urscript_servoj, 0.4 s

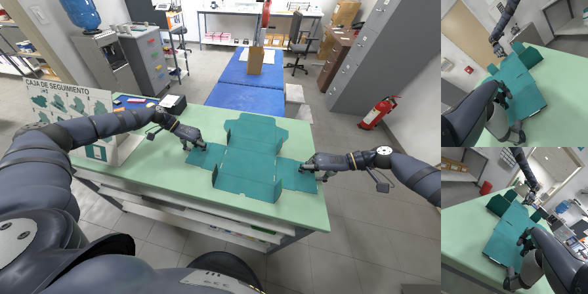R joints 68 56 -85 82 134 -61 -86, 517 -221 11, 0 27 -96, 0 96 27, 31, tips 17 14 108, 16 78 108, 6 44 75, -10 40 66, -21 39 60. L joints 72 59 -90 82 138 -60 -89, 514 247 11, 1 -25 -97, -2 97 -25, 31, tips 16 -14 108, 16 -77 108, 6 -44 75, -10 -40 66, -21 -39 59. Torso joints 684. Base. Head 16 49. Camera 127 22 533, 63 19 -75, 28 -96 0
servoj([1.1908, 0.9858, -1.4790, 1.4350, 2.3449, -1.0572, -1.4971]) # right
rq_move(171) # right
set_thumb([0.017, 0.014, 0.108]) # right
set_index([0.016, 0.078, 0.108]) # right
set_middle([0.006, 0.044, 0.075]) # right
set_ring([-0.010, 0.040, 0.066]) # right
set_little([-0.021, 0.039, 0.060]) # right
servoj([1.2561, 1.0369, -1.5794, 1.4330, 2.4076, -1.0477, -1.5506]) # left
rq_move(171) # left
set_thumb([0.016, -0.014, 0.108]) # left
set_index([0.016, -0.077, 0.108]) # left
set_middle([0.006, -0.044, 0.075]) # left
set_ring([-0.010, -0.040, 0.066]) # left
set_little([-0.021, -0.039, 0.059]) # left
set_torso([0.684])
set_base([0.000, 0.000, 0.0000])
set_head([0.2865, 0.8473])

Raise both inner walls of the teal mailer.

servoj([1.2006, 0.9942, -1.4389, 1.4610, 2.3827, -1.0803, -1.4793]) # right
rq_move(183) # right
set_thumb([0.016, 0.019, 0.106]) # right
set_middle([0.006, 0.043, 0.074]) # right
servoj([1.2636, 1.0437, -1.5356, 1.4517, 2.4520, -1.0780, -1.5367]) # left
rq_move(184) # left
set_thumb([0.015, -0.019, 0.106]) # left
set_base([0.000, 0.000, 0.0004])
